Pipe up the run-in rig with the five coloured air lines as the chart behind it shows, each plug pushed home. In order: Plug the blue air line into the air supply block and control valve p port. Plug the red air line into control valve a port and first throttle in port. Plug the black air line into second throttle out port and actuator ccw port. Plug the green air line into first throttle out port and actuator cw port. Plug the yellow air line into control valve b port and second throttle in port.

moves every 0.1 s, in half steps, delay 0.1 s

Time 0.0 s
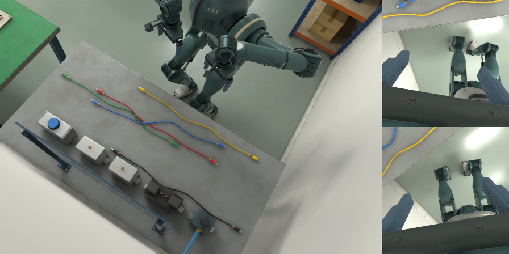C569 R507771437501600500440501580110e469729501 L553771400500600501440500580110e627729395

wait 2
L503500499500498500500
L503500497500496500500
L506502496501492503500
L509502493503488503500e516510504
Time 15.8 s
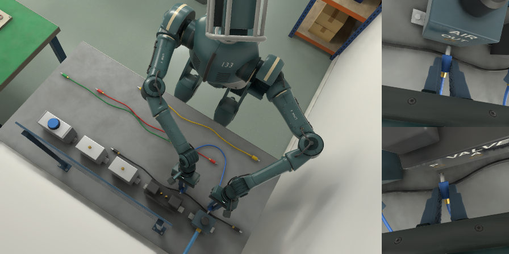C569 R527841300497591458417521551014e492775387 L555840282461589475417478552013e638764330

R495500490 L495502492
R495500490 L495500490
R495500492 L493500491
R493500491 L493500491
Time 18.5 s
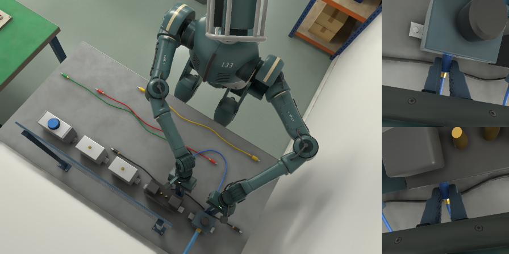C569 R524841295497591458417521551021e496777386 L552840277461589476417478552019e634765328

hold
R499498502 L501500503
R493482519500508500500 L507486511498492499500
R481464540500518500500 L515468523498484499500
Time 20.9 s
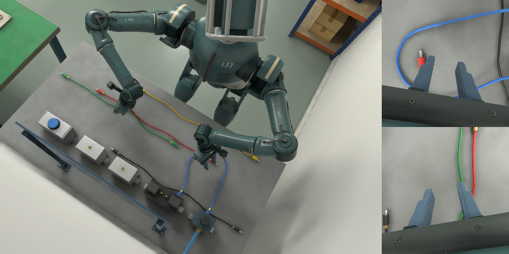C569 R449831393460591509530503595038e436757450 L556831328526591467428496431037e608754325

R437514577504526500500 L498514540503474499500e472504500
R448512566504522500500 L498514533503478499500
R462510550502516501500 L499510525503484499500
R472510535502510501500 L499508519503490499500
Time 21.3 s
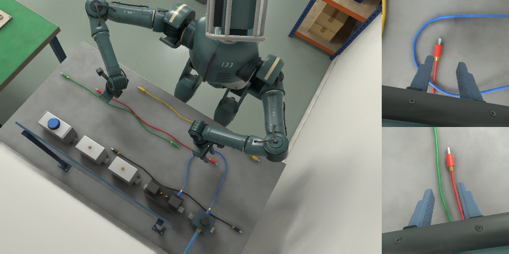C569 R436835410464591520549500587038e434761467 L555834337534591475444499417037e601756325

R485504518502506501500 L500504511502494501500
R495502507
L500502500500500500500
R500500500
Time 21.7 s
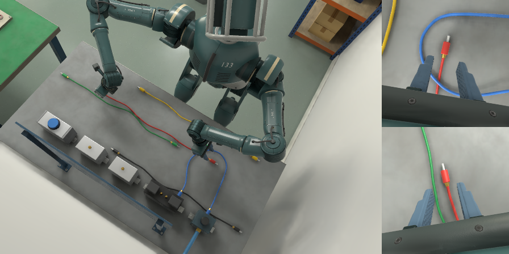C569 R432836415465591523554499584038e435763472 L555835340536591479448500414037e600757325

R498500499500500500492 L501502498500500500492
R495514502500498500500 L506514496500502500500
R489530507500498500486 L514532492500504500488
R483540511500498500500 L519544490500504500500
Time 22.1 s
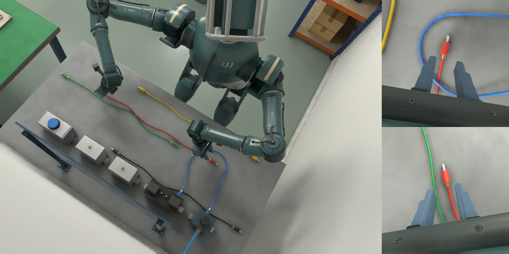C569 R431838415465591523553499585025e435764472 L556837339536591478447500415025e601759325

R483544511 L521546489
R485540512499498502500e500522506 L517542489498502499500
R486534508 L514534490
R489526507 L509524493
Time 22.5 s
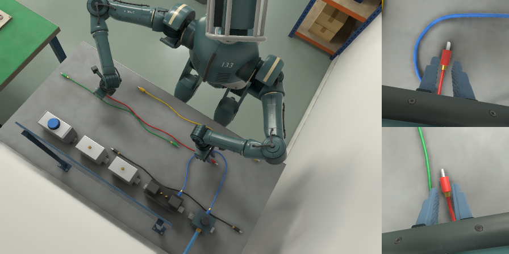C569 R428847418464590523552500585022e435767473 L560847337536590477446500416022e603764324

R494516504 L508518495
R497508503
hold
hold
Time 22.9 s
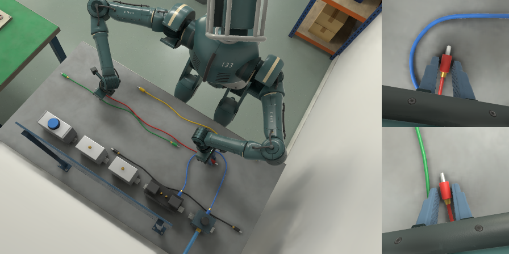C569 R426850418464591522552500585022e435768473 L561849336535591477446500416022e603765324

R500502500500500500478 L503504499501500498478
hold
hold
R498502499 L498504495499500502500
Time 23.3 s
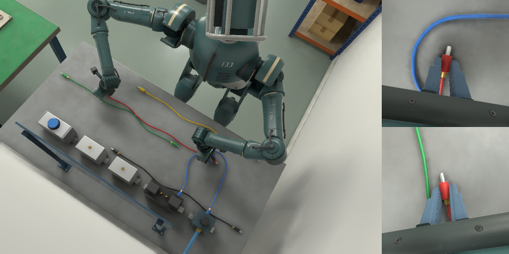C569 R426850418464591522552500585014e435768473 L562849336536590477446501416013e603765324

R502492494500496500500 L496492494499502502500
R511468483500490500500 L490468492497510501500
R523442466498480499500 L482442491497522501500
R542428445497466501500 L472430490498534499500
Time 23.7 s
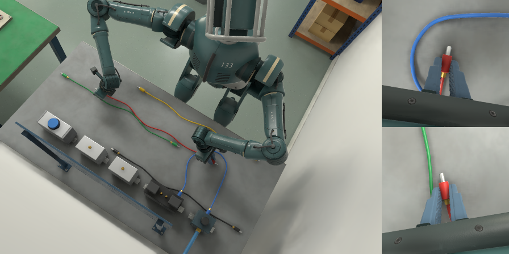C569 R429843414462591518545501589014e435766473 L560843335533591473439499421013e604761324

R556432429499458502500 L462432488500540500500
R565440417499454502500e498466435 L454440485500544500500
R567450410497452501500e501464428 L451450482497548501500
R571460405497450501500e505470423 L449460481497550503500
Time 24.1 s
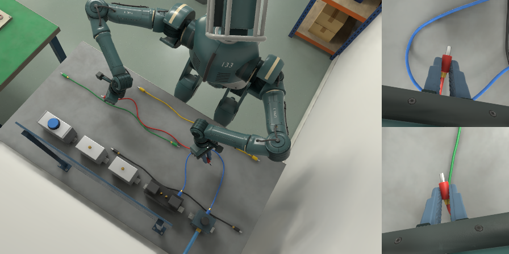C569 R442830397457590503512502599014e434760461 L550830332522590463416498445013e603752326

R574470404498448499500e510478421 L447470481499552502500
R574480404496448499500e517482419 L447480481499552502500
R574492404496448499500e518488421 L447492481499554502500
R575504402496446499500e523496421 L449506481499554502500
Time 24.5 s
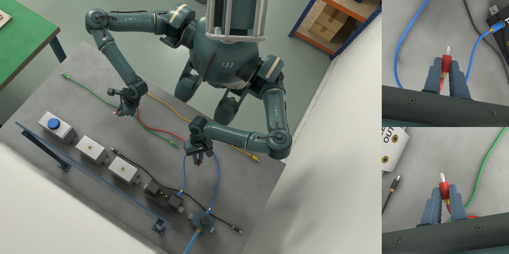C569 R459825376459590485473504596014e438756443 L539825327504590457402496482013e603750326

R575516400496446499500e528504419 L449516481499554502500
R573526401496446499500 L448526479499554502500
R569532400496446499500 L447532476499554502500
R561538399496448499500 L446536472501550503500
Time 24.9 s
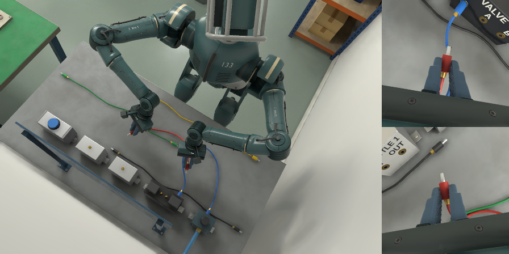C569 R473829357468590470441506580014e442756430 L529829323488590459402495518013e603752326

R546538404496454499500 L449538466501546503500
R527536416498464499500 L454536464501538503500
R510534431498474499500 L460532464499528502500e485516499
R497526450498482499500 L471524468499518502500
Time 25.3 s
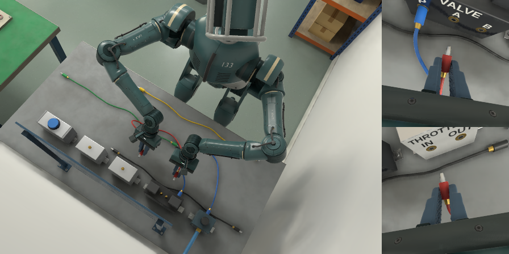C569 R482837338480590461419507558014e449762417 L518837316474590466412492548013e601758325

R491518467498490499500 L480516478500510500500
hold
L499500497
R499500502500500500500
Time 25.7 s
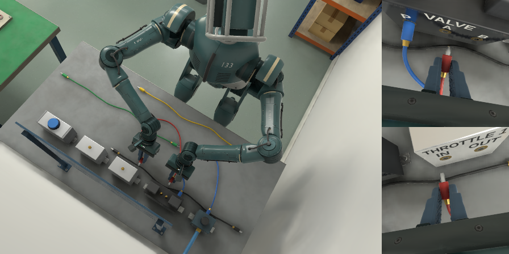C569 R482840332483589458415508553014e451766413 L514840312471590467416492553013e598760325

hold
R498500499 L500500500
hold
hold
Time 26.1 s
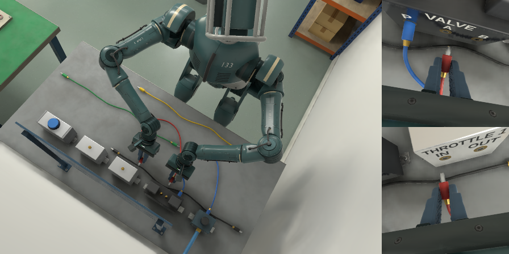C569 R482840332483589458415508553014e451766414 L514840312471590467416492553013e599760325

R490502498501500498500 L503500492
R480502497 L504500482502500501500
R481502495503500499500 L503502480
R486502493 L499500485501500498500
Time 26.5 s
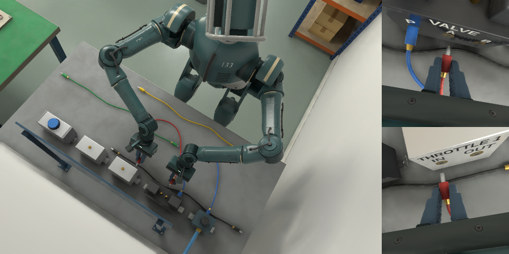C569 R479840331484590459415509553014e450766414 L515840310471590468416492553013e599760325

R491500490 L495500490
R493500489 L493500491
R495500490 L493500489
R495500492 L495500490
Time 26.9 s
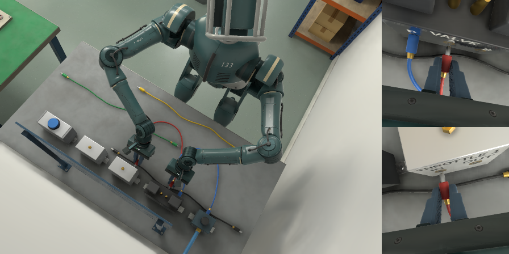C569 R477840329484590460415508553014e451766414 L514840307472590468416492553013e598761325

R495500492 L495500492
R495500492 L494500493
L496498494
hold
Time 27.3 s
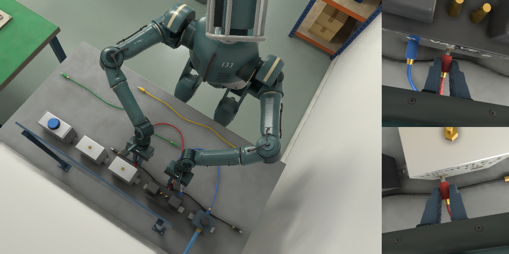C569 R476840328484590460415508552014e452767413 L513840306472591468415492553013e597762325

L497498497499500502500
hold
R495500496
R493500489 L493498491
R487500483 L489498483
R486500480 L486500480
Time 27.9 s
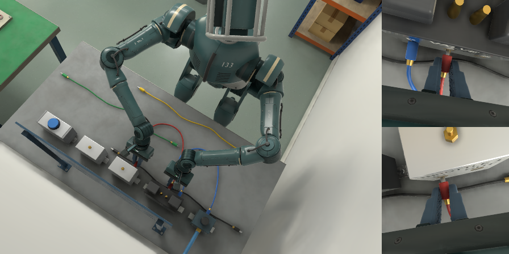C569 R476840327484590460415508552014e452767413 L513840305472591468415492553013e597762325

R485500477 L485500477
R485500477
hold
hold
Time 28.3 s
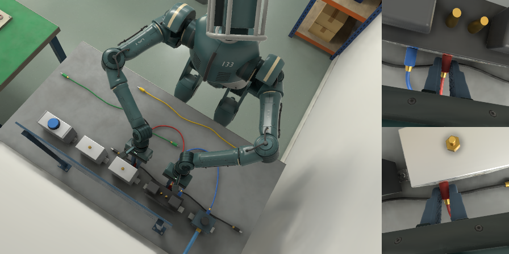C569 R475840325484591461415508553014e453768411 L512840303472591469415492553013e596763325

R494500493 L496500494
R499500502 L501498503
R500500504 L502498505
hold
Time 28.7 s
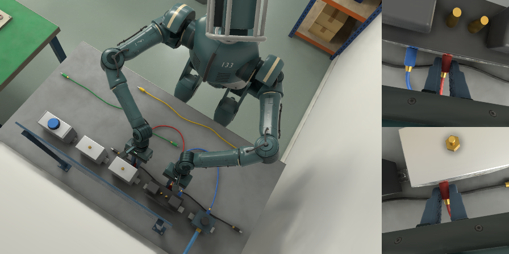C569 R475841325484590460415508552014e452767412 L512840303471590468415492553013e597762325

hold
L500498500
R501498503500500500500
hold
L501498503
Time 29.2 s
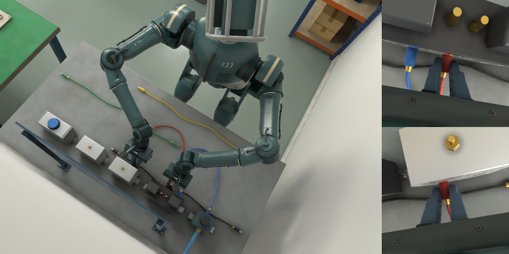C569 R475841325484590459415509552014e452767412 L512840303471590468415492553013e597762325

R500498504500500500512 L501498503500500500512
hold
hold
hold
hold
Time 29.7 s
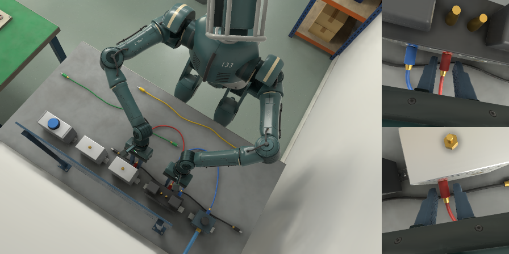C569 R475840326484590459415509552026e452767413 L512840304471590468416492553025e597762325

R503480510500504500500 L511480506500494500500
R507454522501512498500 L526454512500486500500
R503436533501526496500 L548436503503474499503
R493436536502538494504 L569436485507460498500
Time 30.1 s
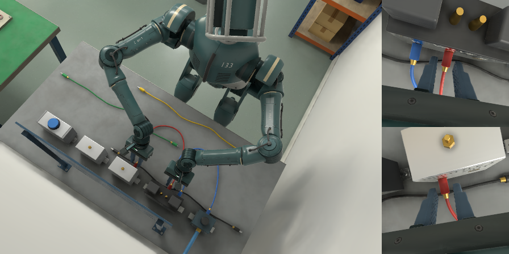C569 R476834329482590461419509558026e450762415 L516834305474590466412492547026e602757325

R484448531503546491500 L580448468509452499500
R478464524502550490503 L584464458509450499500
R474476518500550489500 L582478451509448499500
R473484516500548489500 L579486448509448499504e537490505
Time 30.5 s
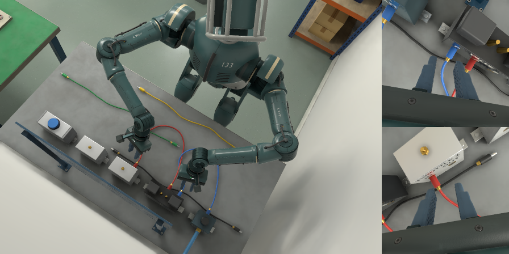C569 R472824335476592469445513582031e449758417 L533823298487593465401491512028e613753325

R473490516498548489500 L580492446508450501500
R475494516498548489503 L580494446510450502500
R475500514497548490500 L579498448509448503500
R475504514495548490500 L576502449508448503503
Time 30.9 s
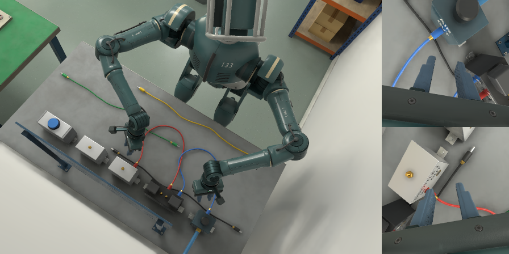C569 R467821338474594476475517595034e448758419 L548822288498595469403491478032e619753326

R473508516493548491500 L576510451507450505500
R473512516493548491503 L576514451507450505500
R475520514494548493500e496504505 L576522449507450505500
R476528513494546493500 L574528451504452506500
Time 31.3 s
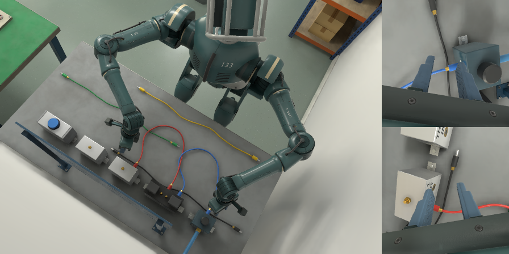C569 R461823342474595482512522597037e447760421 L565823276506597475419490442035e625756327

R479534511493538495500 L567534458504460506500
R481538510493530495500 L556538465502470505503e507516498
R486536508494520498500 L539534474501478503500
R491530507498512499500 L526528482499486502500
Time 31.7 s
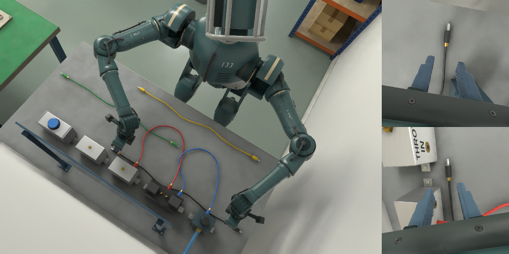C569 R456831345473595485543525587037e445763422 L580832266509598482443490418038e628761327

R496518505500506500500 L514518490500494500500
L506506496500498500500
hold
hold
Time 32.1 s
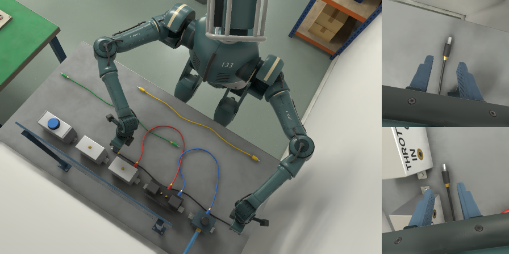C569 R455835345472595486547526585037e445764422 L583835264509598482447490416038e628762326

hold
hold
R499498497
hold
L498500499
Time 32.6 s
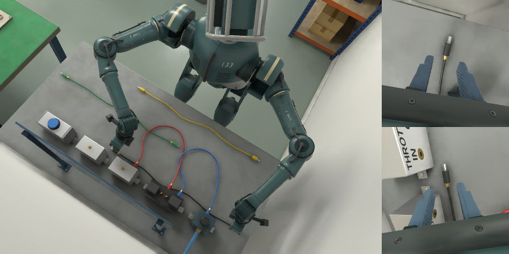C569 R455834345472595486546526585037e445764422 L583835264509598482447490416038e628762326

hold
hold
hold
R492520499503504497492 L502518494500500500491
R486538497504510495485 L503538491500500500484
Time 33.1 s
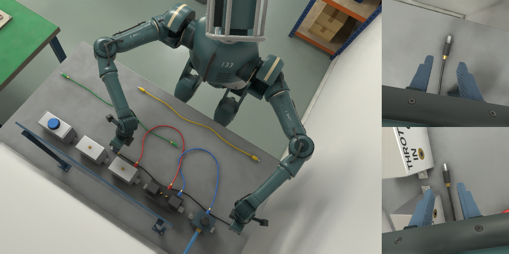C569 R455834345472595486546526585037e445764422 L583835264509598482447490416038e628762326

R482548496506510496500 L503548486
R484546496505508498500 L502546488
R486542497 L503540491
R491534497 L503534492
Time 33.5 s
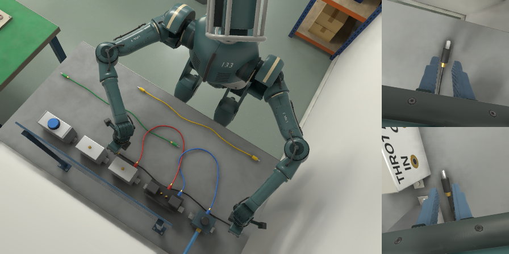C569 R451845344475596492553521582022e447771419 L583845262509598482447490416022e624768325

R492522497 L501524496
R496516499 L501516498
R503510497 L501508498
R508506495
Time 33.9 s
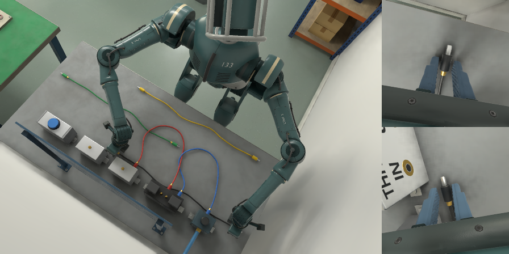C569 R450849344475596492553521582022e448773418 L584850261509598482447490416022e623769325

R508504495
hold
hold
hold
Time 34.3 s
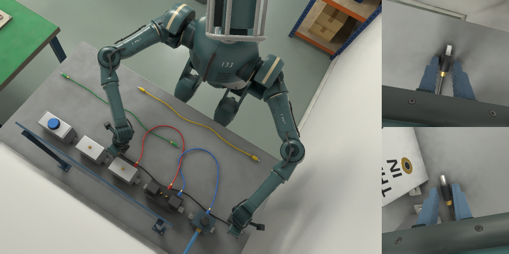C569 R450849343474596492553521582022e448773417 L584850261509598482447489416022e623770325

hold
hold
L501502498
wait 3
R505504498499500497478 L501502498500500500477
hold
hold
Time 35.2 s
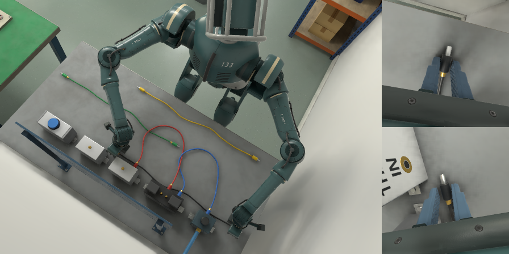C569 R451849343475596492553520582016e448773417 L584850261509598482447490416015e623770325

hold
R506500502 L501498503
R513482516501498498500 L511480517501502498500
R525460537503498497500 L521460535503502497500
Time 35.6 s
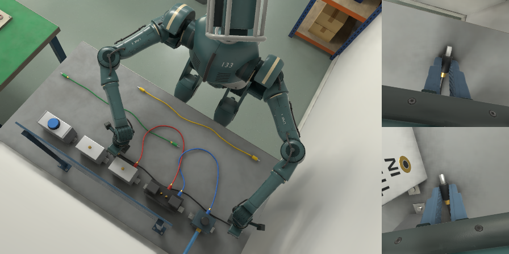C569 R452848344476597492553520583014e447772419 L585848262510598482447490416013e626768325

R537448563508498496500 L537450563506502496500
R546452583511498493500 L548452584508502495500
R550458595514496492500 L551458593511504493500e580474536
R552462602516494491500e478470549 L551464600514504492500e575480540
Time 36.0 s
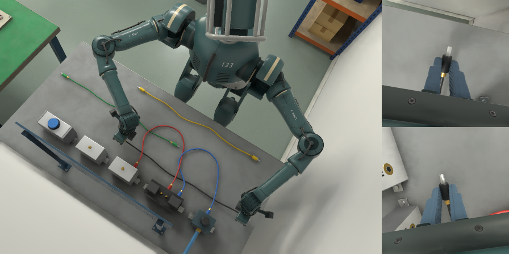C569 R460839358479598497552514584014e443767425 L593839276512598486445495417013e638763330

R548466607521494489500 L550468608517504489500
R545470610525494486500 L547472609519506488500
R539476613526494486500 L538476610520506486500
R532480614528492487500 L530480614521506484500
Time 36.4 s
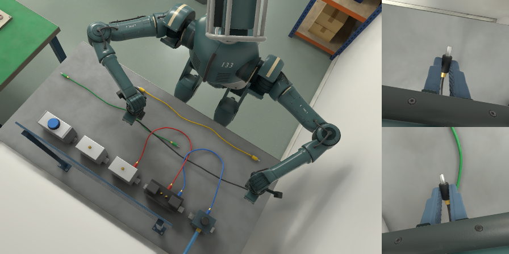C569 R470832382487599511548497588014e438762437 L603832299519598497441509420013e653762338

R522486615526492486500 L524486613520508486500
R515490610524494487500e489498560 L515490608517506487500
R508494599521496491500 L507492596515504488500
R502496582515496493500 L502496580512504492500
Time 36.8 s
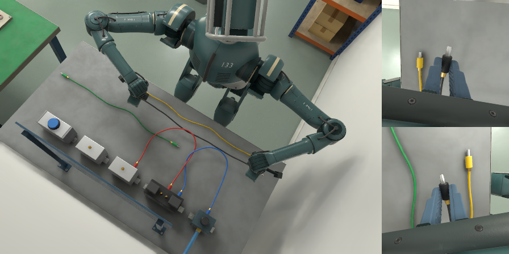C569 R475829408495596529542476588014e435762453 L607829325530595508439526425013e661764345

R499498561510498495500 L499500559508502495500
R499498542508498496500 L497500542506502496500
R499500521 L498500523
hold
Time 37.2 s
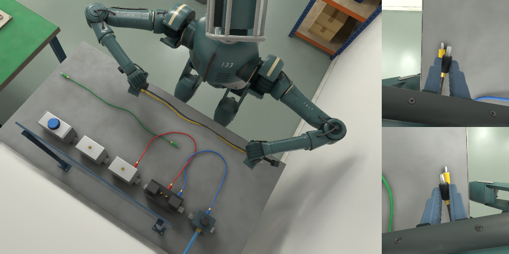C569 R474829418498594534539470587014e434763460 L607829335533594512438531428013e661765345

R500500500502500501500
hold
hold
hold
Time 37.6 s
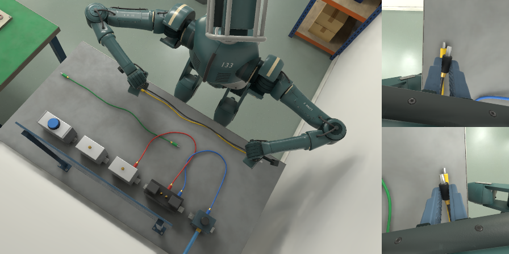C569 R475829418497594535539469587014e434763460 L607829335533594512438531428013e661765345

hold
hold
hold
hold
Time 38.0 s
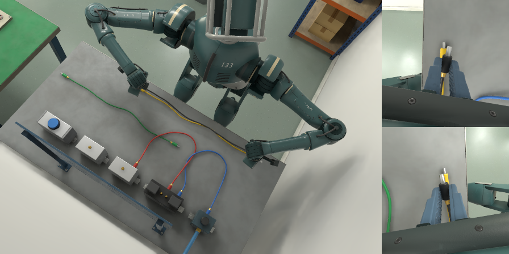C569 R475829418497594535539469587014e434763460 L607829335533594512438531428013e661765345

B501498500
B501494500
B500489500
B499485500
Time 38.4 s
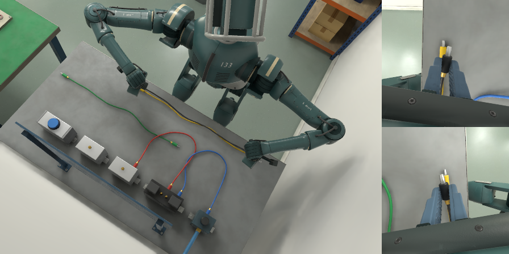C569 R473829418497594535539469587014e433763460 L606829336533594512438531428013e660765345

B499481500
B500476500
B500472500
B499469500
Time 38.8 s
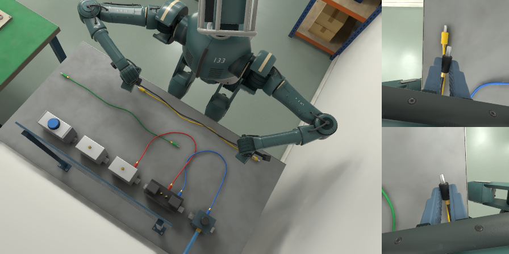C569 R465828423497594535539469587014e426763465 L598829341533594512438531428013e654765350

B499467500
B499465500
B499465500
B499464500
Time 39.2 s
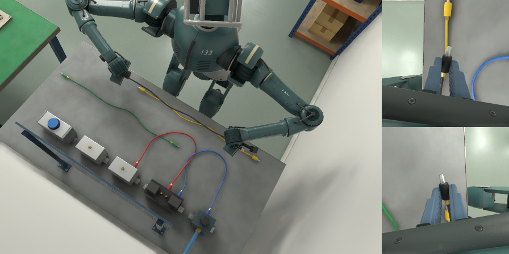C569 R453829432497594535539469587014e414763473 L586829349533594512438531428013e641765358

R500500500 B499463500
B499464500
B500465500
B500467500
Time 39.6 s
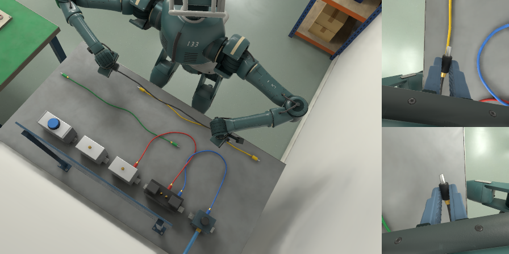C569 R440829441497594535539469587014e401763482 L572828358533594512438531428013e628765367

B499469500
B499472500
B500476500
B500480501
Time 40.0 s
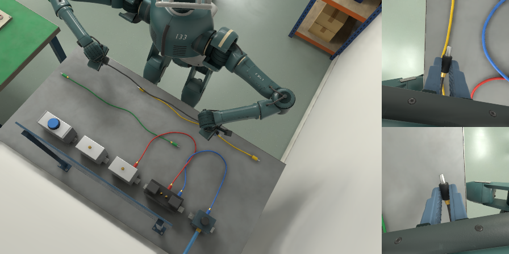C569 R428829449497594535539469587014e387763491 L560828366533594512438531428013e615765375

B499484501
B499488500
B500493499
hold
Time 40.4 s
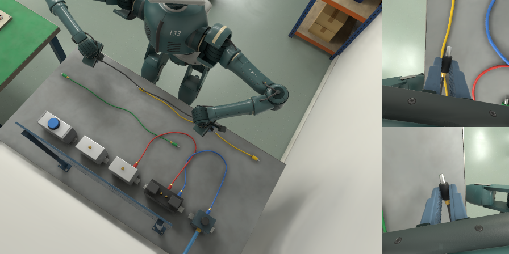C569 R423829452497594535539469587014e383763494 L556828369533594512438531428013e610765379

hold
hold
hold
hold
